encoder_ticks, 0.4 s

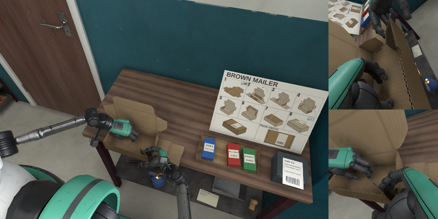R joints -11 46 -16 101 100 -35 2, 378 -157 822, -12 85 -51, 99 6 -14, 44, tips 15 18 124, 23 76 125, 6 76 125, -10 40 66, -21 39 60. L joints 32 21 -55 88 46 -52 -32, 456 -32 798, 18 2 -98, -28 96 -3, 39, tips 15 -22 124, 24 -76 125, 7 -76 126, -10 -40 66, -21 -39 59. Torso joints 324. Base. Camera -8 -387 1737, 58 21 -79, 33 -95 -1
1926,2571,1865,3202,3189,1651,2068,44,15,18,124,23,76,125,6,76,125,-10,40,66,-21,39,60,2418,2286,1427,3053,2569,1457,1682,39,15,-22,124,24,-76,125,7,-76,126,-10,-40,66,-21,-39,59,324,0,0,2048

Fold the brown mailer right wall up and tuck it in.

1898,2601,1844,3255,3148,1710,2123,43,15,18,124,24,76,126,6,75,125,-10,40,66,-21,39,60,2412,2285,1422,3033,2576,1469,1667,43,17,-16,125,25,-73,125,7,-76,126,-10,-40,66,-21,-39,59,323,0,0,2048
